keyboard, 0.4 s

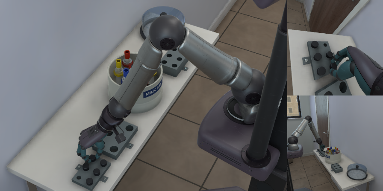R -185 1335 1030, 0 100 0, -96 0 -30, 16, tips 15 31 124, 24 62 125, 6 62 125, -10 40 63, -21 39 57. Base. Camera 1365, 0 71 71, 100 0 0

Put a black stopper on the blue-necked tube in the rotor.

> d3 r44 w8 x15 thumb -1 -5 3 index 0 2 1 middle 0 1 1 ring 0 0 -4 little 0 0 -3
